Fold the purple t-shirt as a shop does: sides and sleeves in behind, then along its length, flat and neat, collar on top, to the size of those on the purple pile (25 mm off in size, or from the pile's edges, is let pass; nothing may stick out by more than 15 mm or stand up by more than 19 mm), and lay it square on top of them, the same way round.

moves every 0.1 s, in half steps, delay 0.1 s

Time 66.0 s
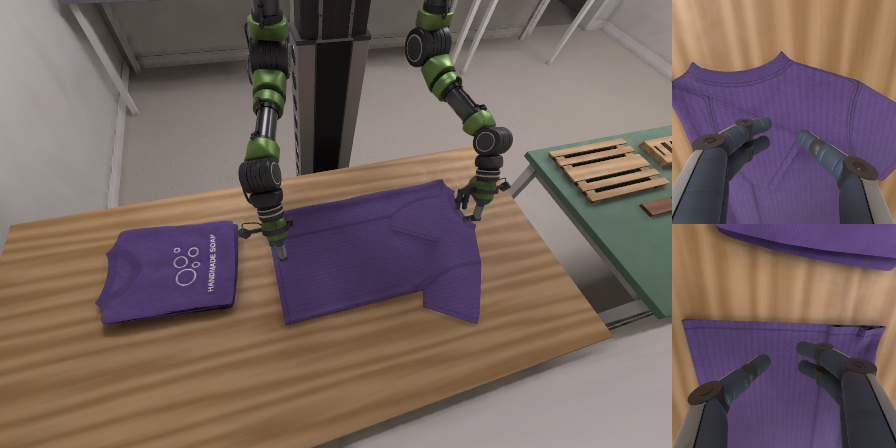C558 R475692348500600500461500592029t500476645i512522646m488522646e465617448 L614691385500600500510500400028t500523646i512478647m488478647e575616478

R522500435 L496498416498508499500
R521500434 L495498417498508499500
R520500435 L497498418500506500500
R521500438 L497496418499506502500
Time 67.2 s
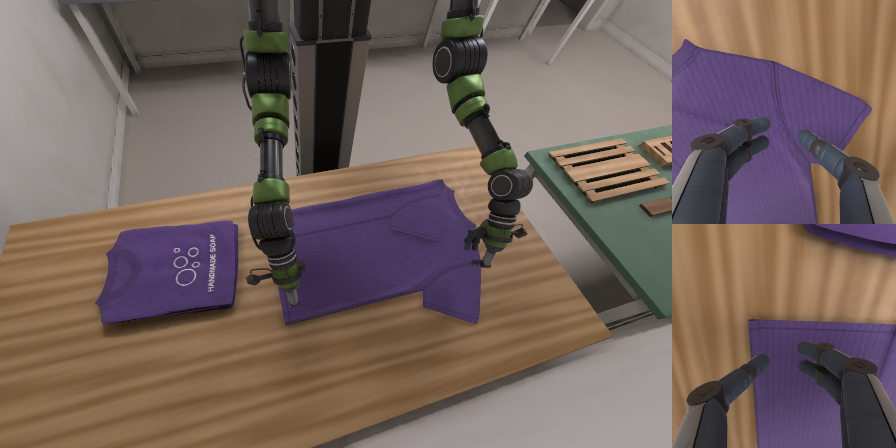C558 R483694321500600500461500592030t500476645i512523646m488523646e469610419 L613691351500600500500500400030t500524646i512477647m488477647e585606445

hold
hold
hold
hold
Re501508498 Le502508497
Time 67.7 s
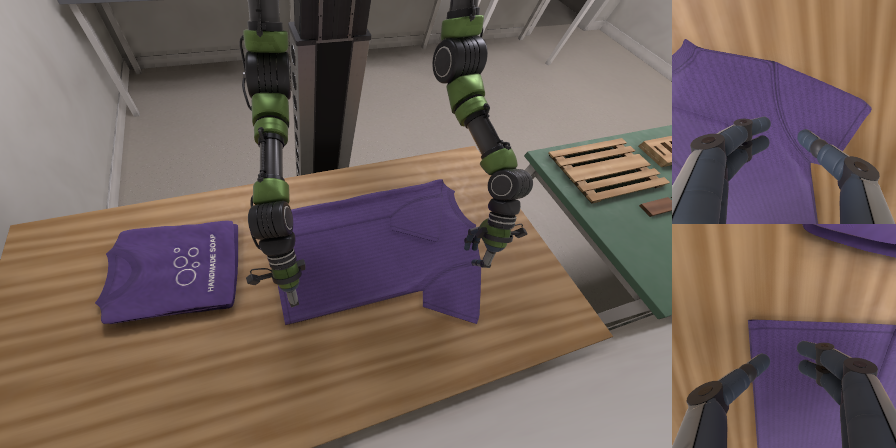C558 R483694321500600500461500592030t500476645i512523646m488523646e469610419 L613691351501600500500500400030t500524646i512477647m488477647e585606445

R501496503e500514500 Le500514500
Re501520503 Le499520502
Re499522502 Le499522502
Re499526502 Le499526502
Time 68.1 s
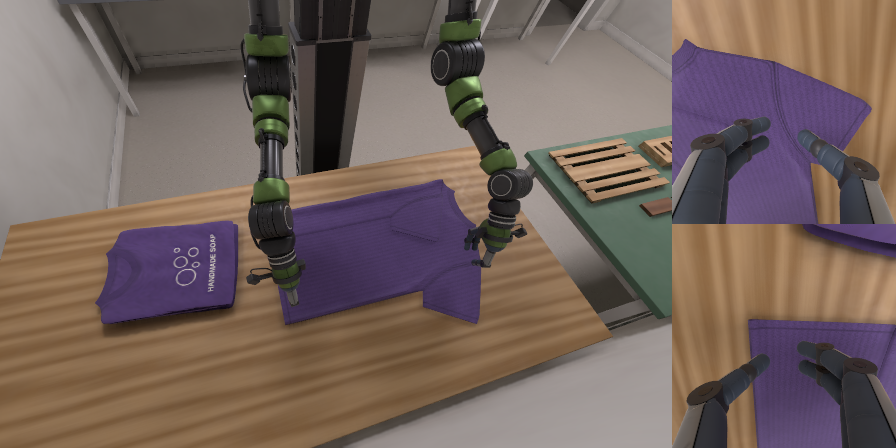C558 R483694321500600500461500592030t500476645i512523646m488523646e468612420 L613691351501600500500500400030t500524646i512477647m488477647e585609446

Re499530502 Le499530502
Re500534504 L499496502e498534503
Re500538504 Le498538503
Re500540504 Le498540503
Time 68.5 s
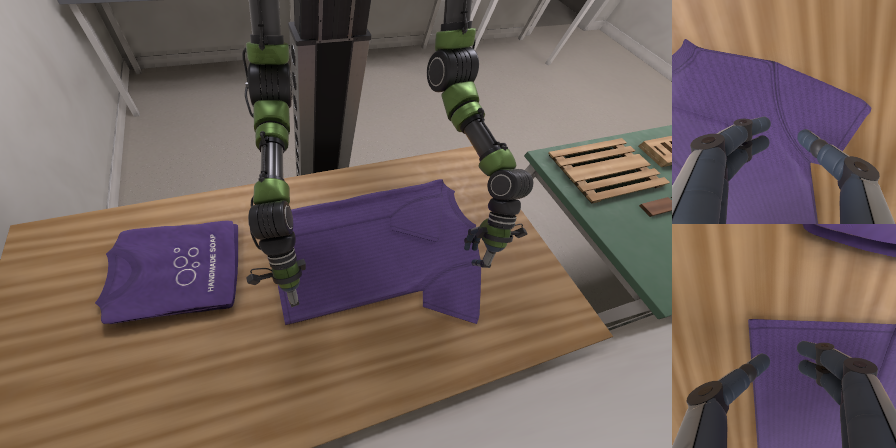C558 R484694321500600500461500592030t500476645i512523646m488523646e468618422 L613691351501600500500500400030t500524646i512477647m488477647e584614448

Re499542502 L501498503e499542502
Re499544502 Le499544502
Re500546500 Le500546500
Re500548500 Le500548500
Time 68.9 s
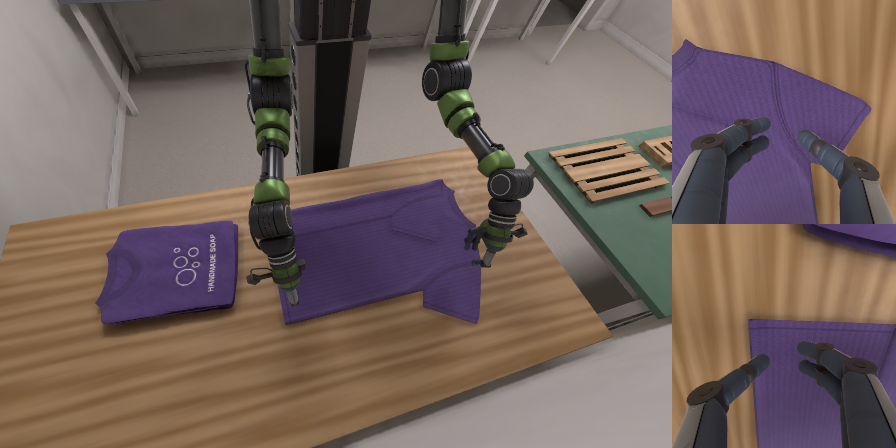C558 R483694321500600500461500592030t500476645i512523646m488523646e468626423 L613691351501600500500500400030t500524646i512477647m488477647e584622449

Re501548498 Le501548498
Re499548497 Le501548498
Re500548496 Le502546497
Re500546496 Le502546497
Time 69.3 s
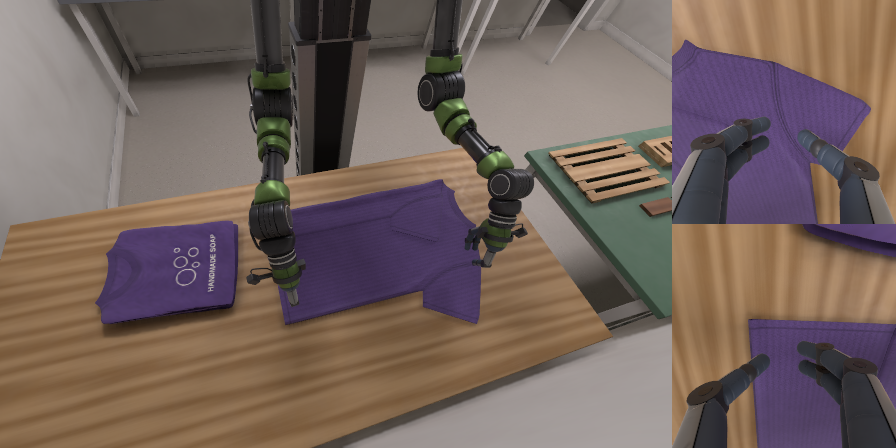C558 R483693321500600500461500592030t500476645i512523646m488523646e468637424 L613691351501600500500500400030t500524646i512477647m488477647e584634450

Re501546494 Le503546495
Re500546491 Le502546492
Re500546491 Le502546492
Re501546489 Le503544490
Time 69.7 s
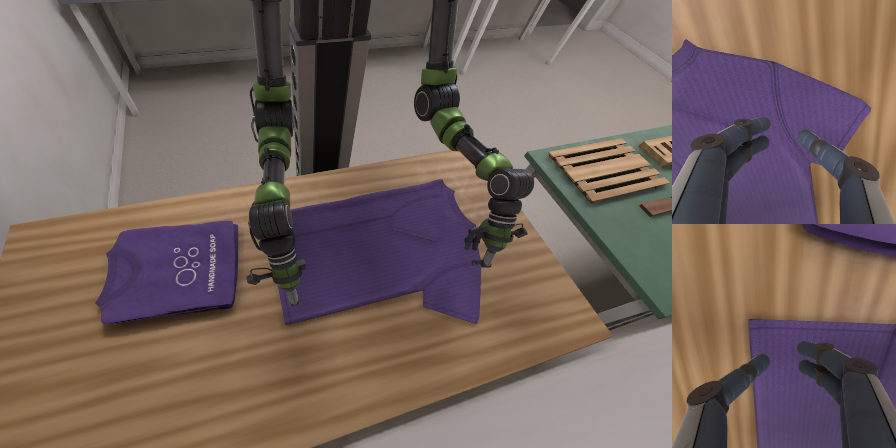C558 R483693321500600500461500592030t500476645i512523646m488523646e468644424 L613691351501600500500500400030t500524646i512477647m488477647e584640450

Re501544489 Le503544490
Re501544489 Le504542489
Re501544487 Le504542489
Re501544487 Le505542487
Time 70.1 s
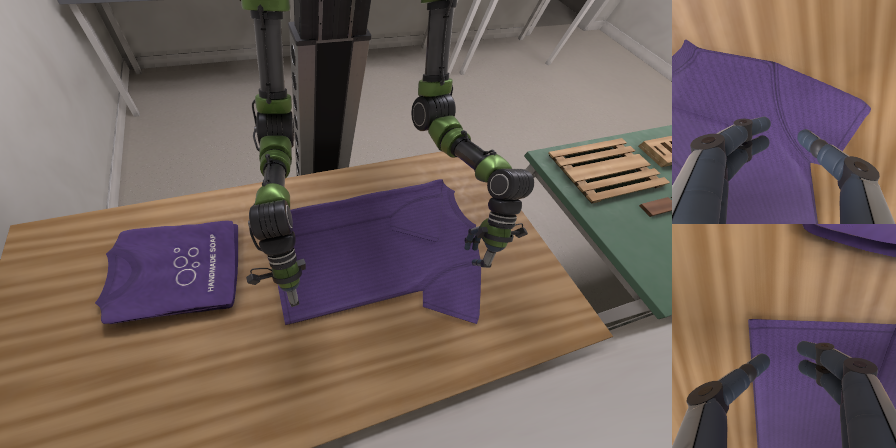C558 R484693321500600500461500592030t500476645i512523646m488523646e468652423 L613691351501600500500500400030t500524646i512477647m488477647e584649449

Re502544485 L499498502e505542487
Re502544485 Le505542487
Re503542483 Le506542485
Re501542482 Le506540485
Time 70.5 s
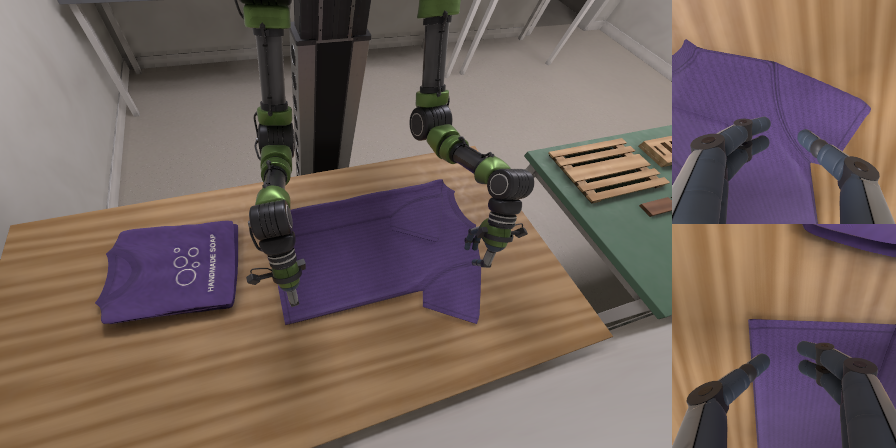C558 R483694321500600500461500592030t500476645i512523646m488523646e469662420 L613691351501600500500500400030t500524646i512477647m488477647e585659447

Re502540480 Le507540483
Re502540480 Le507538483
Re502538480 Le507536483
Re501532482 Le506530485
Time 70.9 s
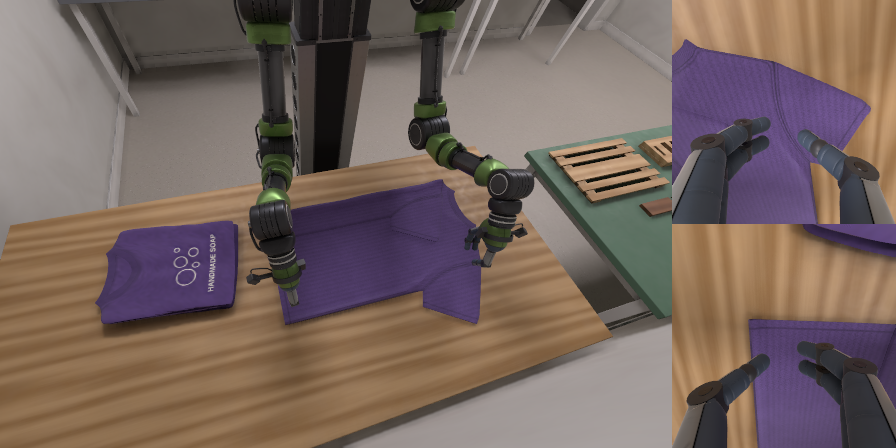C558 R483694321500600500461500592030t500476645i512523646m488523646e469668418 L613691351501600500500500400030t500524646i512477647m488477647e585665445

Re502526485 Le505524487
R499500502e501522487 L499500502e505520487
Re501518489 Le504518489
hold
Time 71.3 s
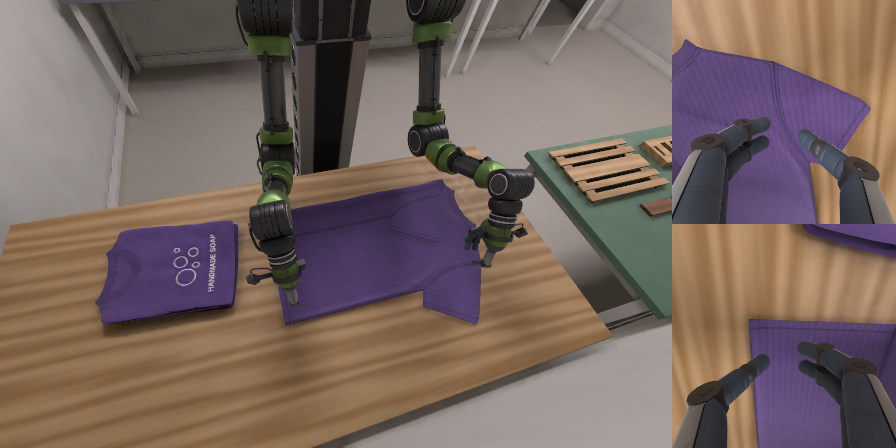C558 R483693321500600500461500592030t500476645i512523646m488523646e469674416 L613691351501600500500500400030t500524646i512477647m488477647e586670443

Re500512491 Le502510492
hold
L501500503
hold
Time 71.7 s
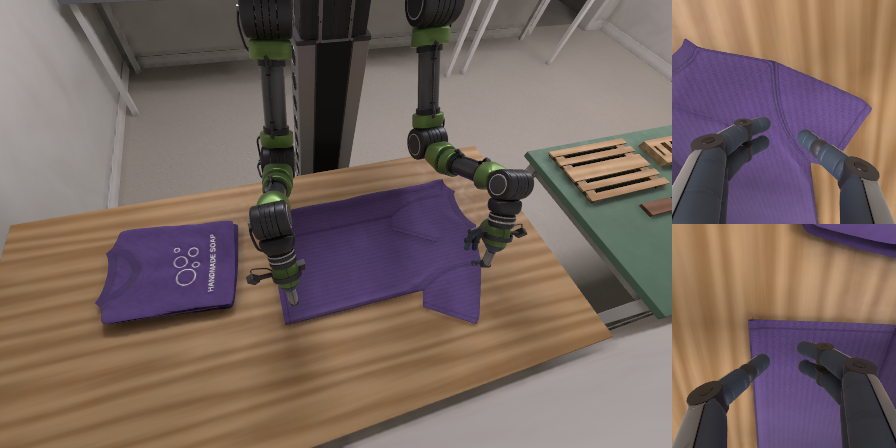C558 R483694321500600500461500592030t500476645i512523646m488523646e469676415 L613691351501600500500500400030t500524646i512477647m488477647e586672442

hold
hold
R500504500 L499504493
R502506497 L500508484
R504510493 L501512469500502500500
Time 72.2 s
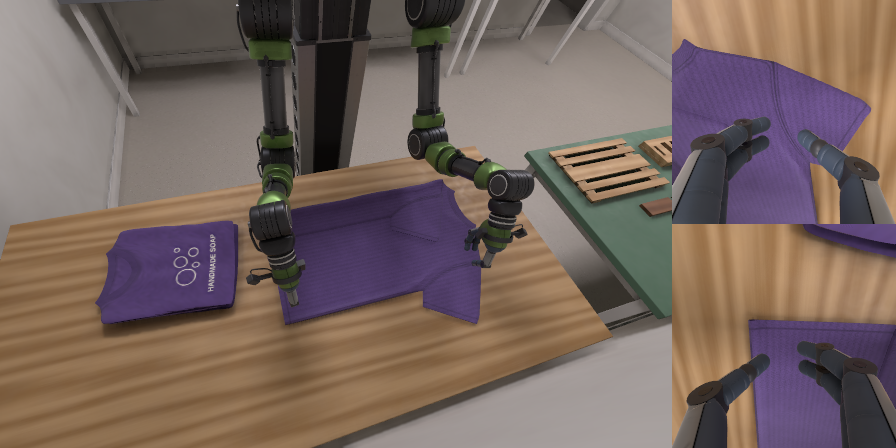C558 R483694321500600500461500592030t500476645i512523646m488523646e469676414 L613692350500600500500500400030t500524646i512477647m488477647e587672442

R504514489 L503516458
R506518485 L501522445500504500500
R507522483 L502526435
R508524482 L502528430500504500500
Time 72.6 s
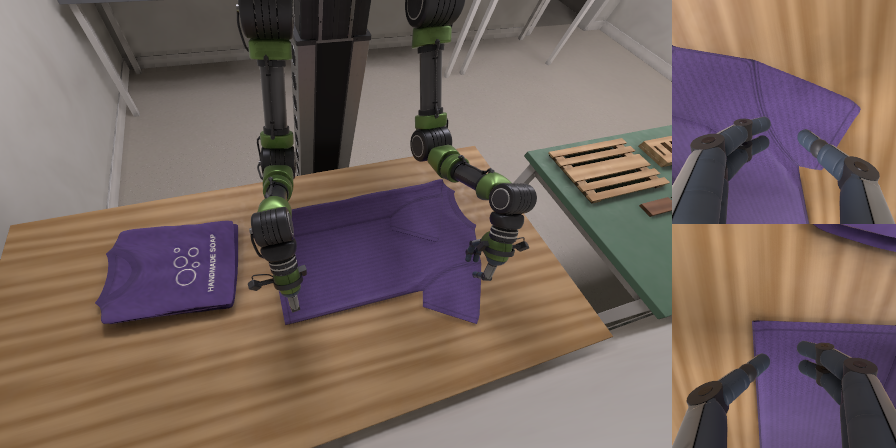C558 R485697318500600500461500592030t500476645i512523646m488523646e469676413 L613696340500600501498501400030t500524646i512477647m488477647e588668435

R506524481 L503528429
R507522479 L503528429499504502500
R506522481 L502528430
R507520483 L503524437
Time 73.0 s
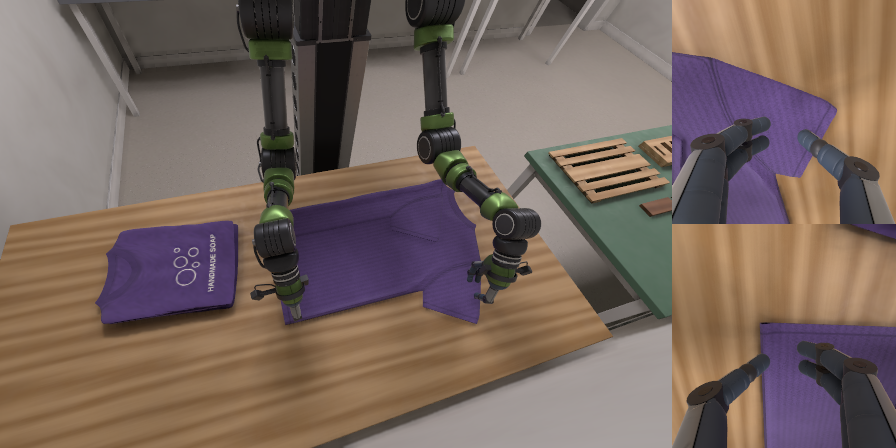C558 R486702314500600500461500592030t500476645i512523646m488523646e470675411 L614701326499600501496501400030t500524646i512477647m488477647e590659425

R505518487 L501520448498502499500
R503512490498498499500 L502514460
R502508492 L500510470
hold
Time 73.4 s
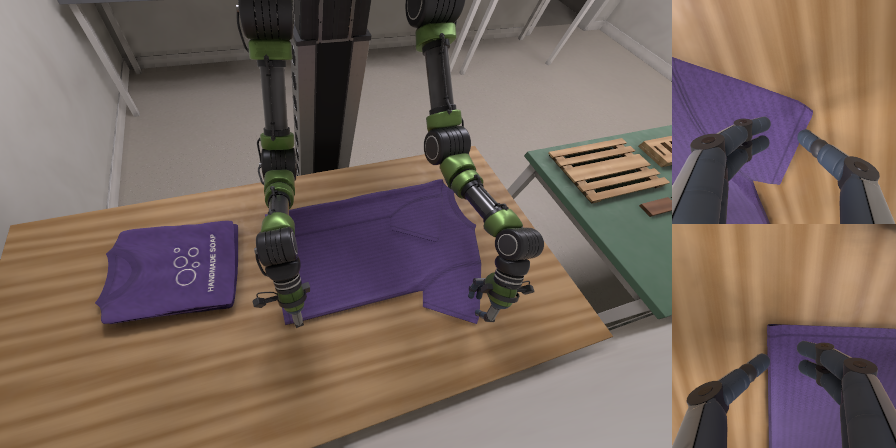C558 R487705312500600500460500592030t500476645i512523646m488523646e470674410 L614705318500600501495501400030t500524646i512477647m488477647e591653419

L500502496
R501500503
hold
hold
R499498502
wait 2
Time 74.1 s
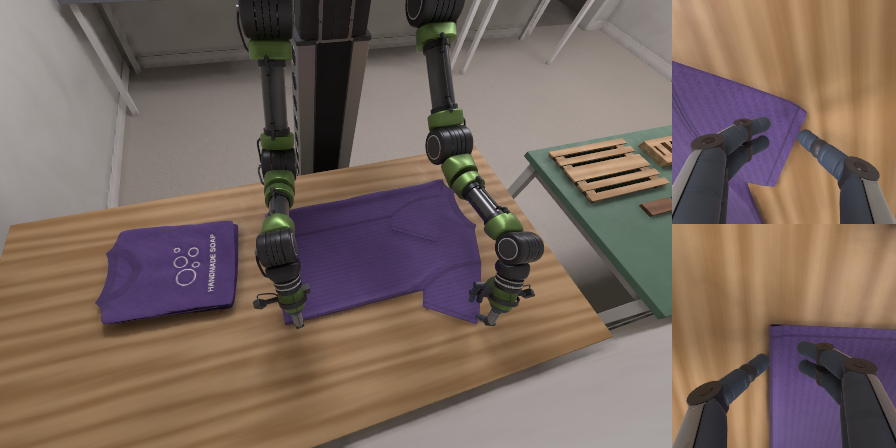C558 R487705311500600500460500592030t500476645i512523646m488523646e470674410 L614705316500600501495501400030t500524646i512477647m488477647e591651417

L500496504
hold
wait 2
L501500503
R498502503 L501504503
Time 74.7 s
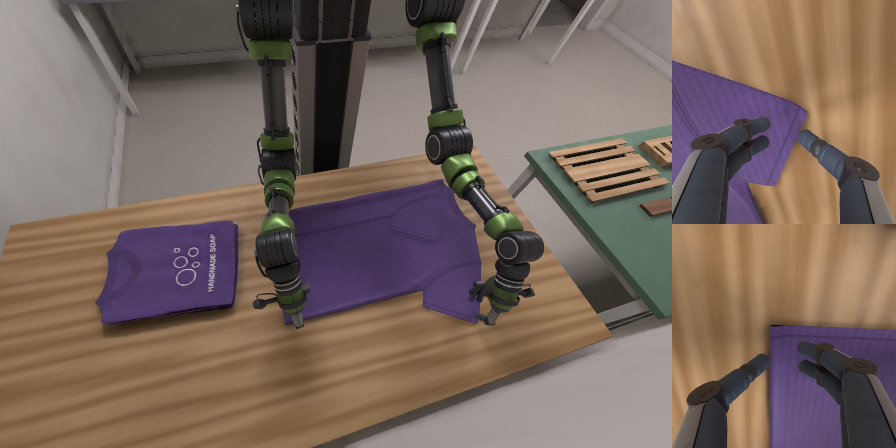C558 R487705311500600500460500592030t500476645i512523646m488523646e470674410 L614705317500600501495501400030t500524646i512477647m488477647e591651417

R498508503 L502508501
R497512505 L503512502
R497516505 L504516500
R497520505 L506518501
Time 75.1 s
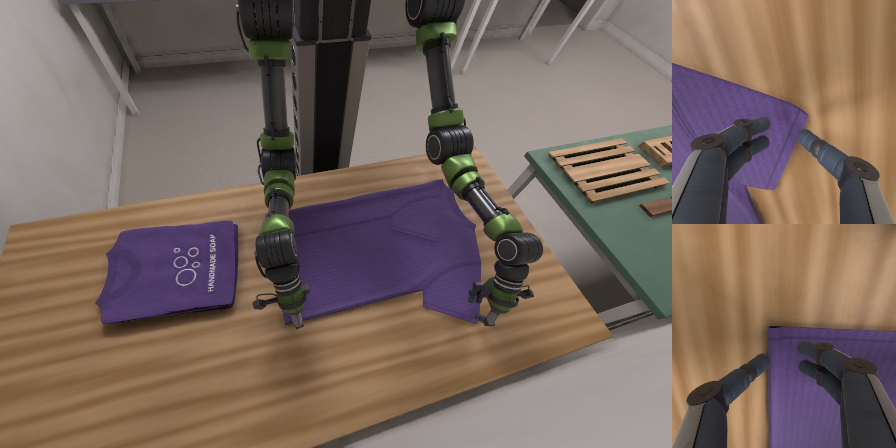C558 R486707311500600500460500592030t500476645i512523646m488523646e470674411 L615707317500600501495501400030t500524646i512477647m488477647e591651417

R496522507 L506520501
R496522507 L506520501
R497520505 L506522501
R497520505 L506520501
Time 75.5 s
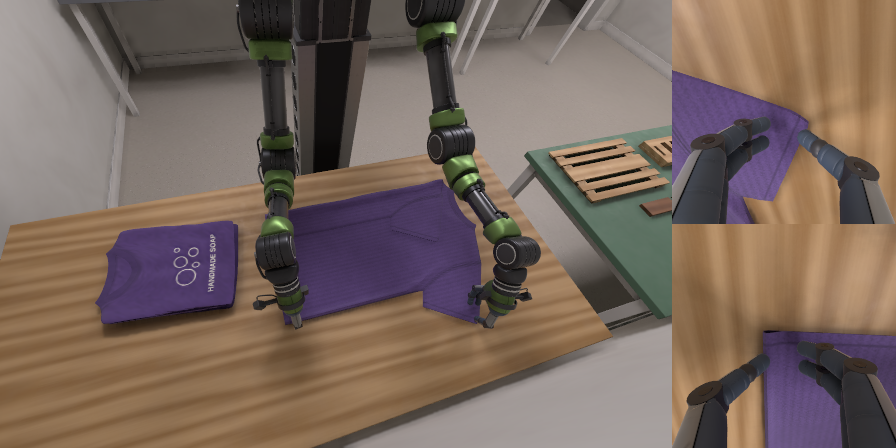C558 R486711312500600500460500592030t500476645i512523646m488523646e470675413 L616712316500600501495501400030t500524646i512477647m488477647e592650416

R497518505 L505520503
R497516505 L505514503
R497512505 L503510502
R500508504 L503506502
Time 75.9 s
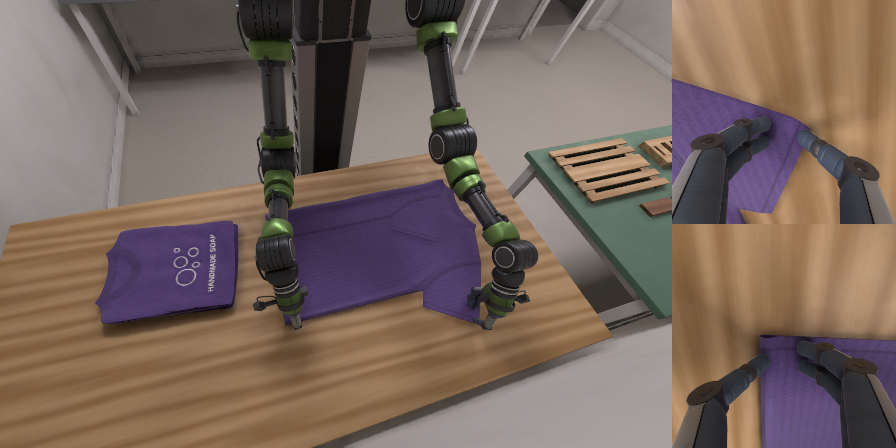C558 R485714313500600500460500592030t500476645i512523646m488523646e469676414 L617715316500600501495501400030t500524646i512477647m488477647e592649416

R500504504 L501506503
R501504503 Lt500501500
Rm500501501
Ri500502501
Lt500502500
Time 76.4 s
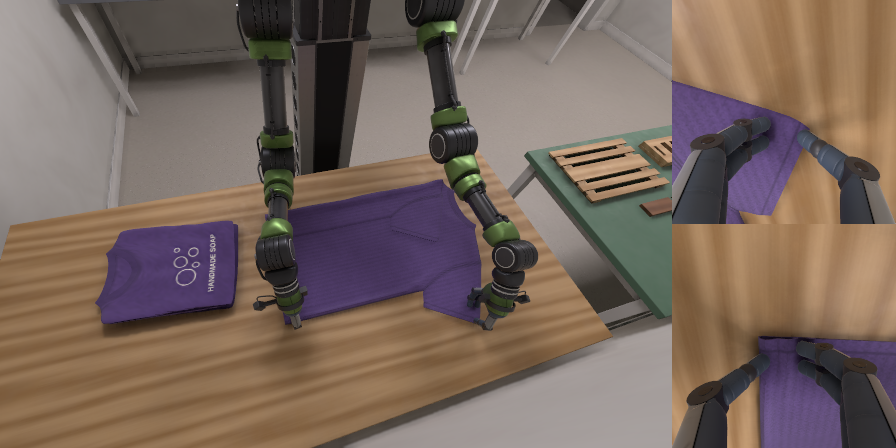C558 R485715313500600500460500592029t500476645i512522646m488522646e469676414 L617715316500600500495500400029t500523645i512477647m488477647e593649415

Rt500503501i500498501m500497501 L500506504t500497500i500504500m500504500
R499504506t500504500i500496500m500496500 L500506509t500496500i500505500m500505500
R496506511t500505500m500495500 L501506514m500505500
R495506513t500505500i500495500m500495500 L500506516t500496500i500505500m500505500
R496504511t500505500m500496500 L499506513t500496500i500505500m500505500
R497504510t500505500i500497501m500496501 L499506513i500504500m500504500
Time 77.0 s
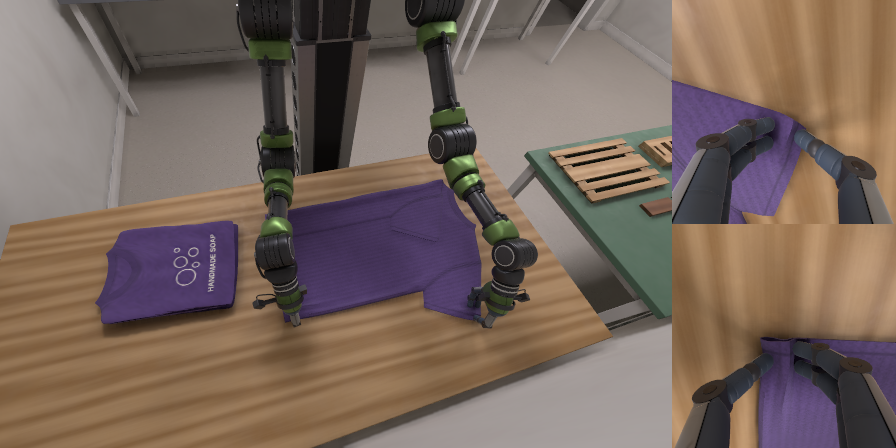C558 R485715314500600500460501592020t500480645i512517646m488517646e469676415 L618715317500600500495500400020t500520645i512482646m488482646e593650417

R497504510t500505500i500497501m500496501 L499506513t500496500i500504500m500504500
R497504510t500505500i500497501m500496501 L500506512i500504500m500504500
R497506510t500505500i500496500m500496500 L499506511t500497501i500504501m500504501
R498506508t500505500i500496500m500495500 L499506511t500497501i500504501m500504501
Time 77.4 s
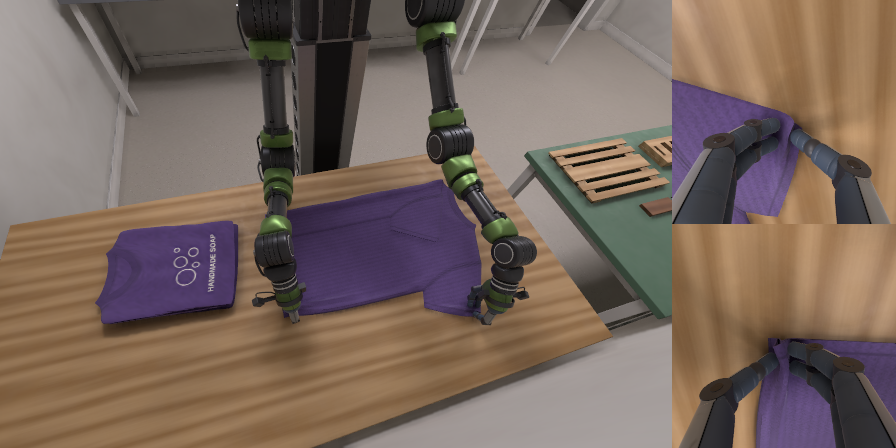C558 R484715315500600499460501592009t500486646i512512646m488512646e469677416 L618715319500600500495500400011t500515645i512488646m488488646e592652419

Rt500505500i500496501m500495500 Lt500496500i500504500m500504500
Rt500506500 Lt500495500i500505500m500505500
R498506503t500506499i500496500m500495500 Lt500495500i500505500m500505500
Rt500501499i500494500m500495500 Lt500496500i500505500m500505500
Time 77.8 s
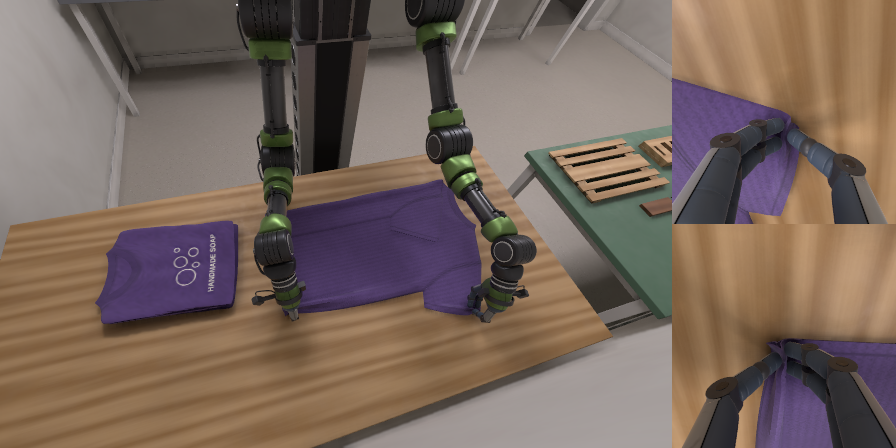C558 R484715316500600499460501592002t500490646i512508647m488508647e469677417 L618715319500600500495500400003t500512645i512492647m488492647e592653419

Rm500494500 Lt500495500i500506500m500506500
Ri500496499m500499499 Lt500499500i500504500m500504500
Rt500515493i500491495m500491495 Lt500487494i500510495m500511495
Rt500527486i500483490m500482490 Lt500475486i500520489m500520489
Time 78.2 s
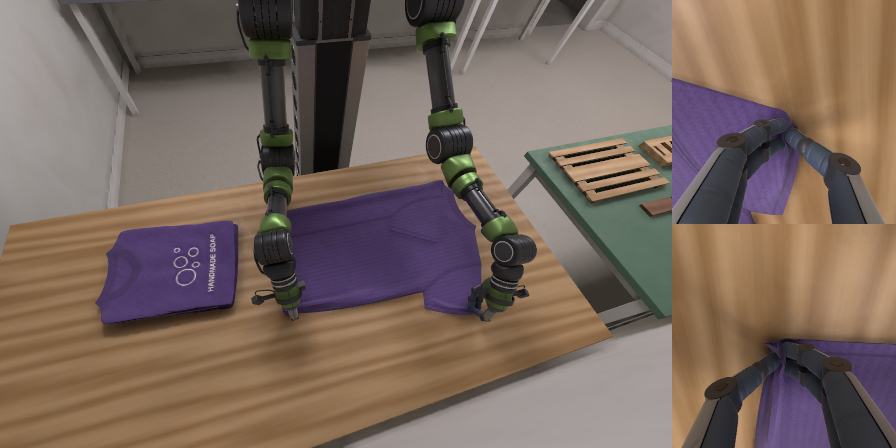C558 R484715316500600499460501592001t500488647i512505647m488506647e469677417 L618714319500600500495500400000t500510646i512495648m488495648e592653419

Rt500534479i500477486m500475486 Lt500467479i500526484m500526484
hold
Lt500469480
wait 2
R501502503 L497502505
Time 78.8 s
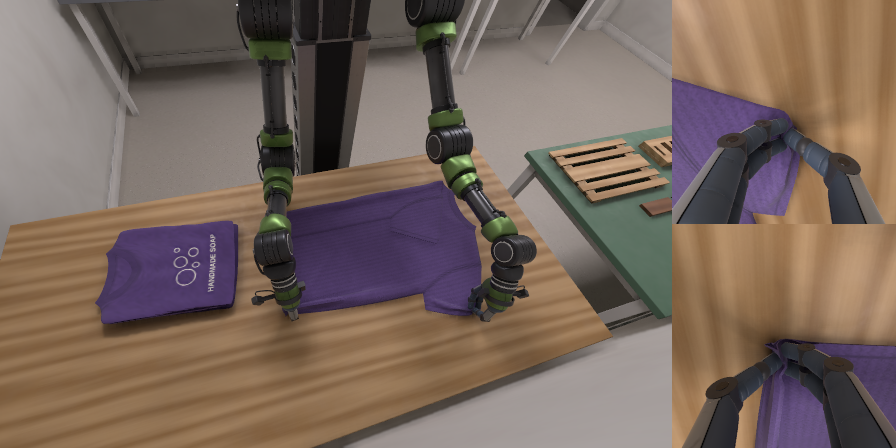C558 R484715316500600499460501592000t500490645i512505646m488505646e469677417 L618715319500600500495500400000t500508645i512496647m488498647e592653419

R500500504 L499496506
R500496504 L499486506
R498492503 L498474508
R498488503498502499500 L496462511498502499500
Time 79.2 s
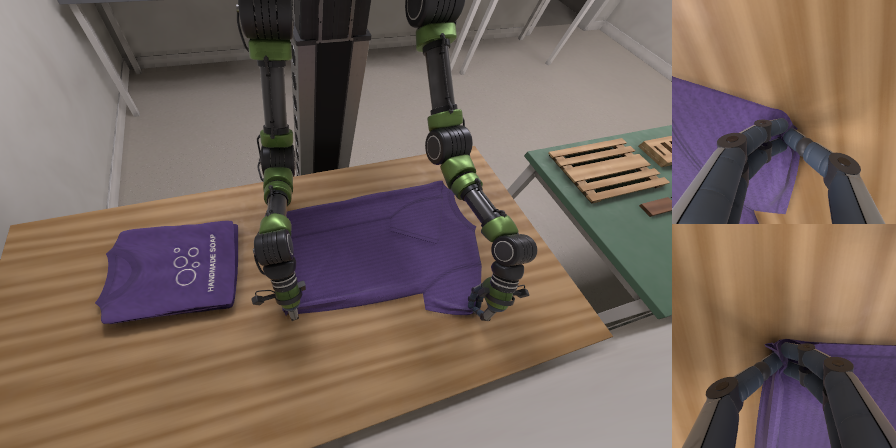C558 R484715316500600500460500592000t500491645i512505646m488505646e469677417 L618714320500600501495501400000t500508645i512496647m488498646e592654420

R497484505 L494458515
R499482506496500500500 L494458519496500500500
R499482506496500500500 L492458523
R498484508494500499500 L492462527496500500500
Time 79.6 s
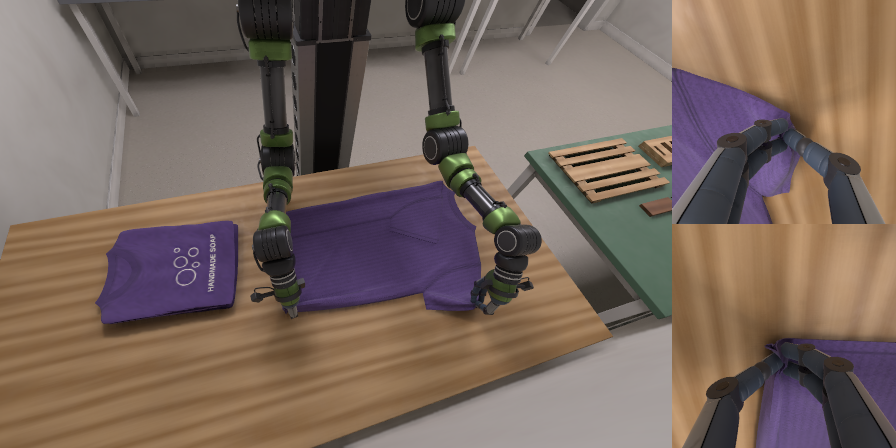C558 R483712317501600498461502592000t500491645i512505646m488505646e468678418 L617706322500600499495499400000t500508645i512496647m488498646e591657422

R497484510495500497500 L492462527497500498500
R497486510495500497500 L491466532497500498500
R497486510494500499500 L491466532497500498500
L494480524
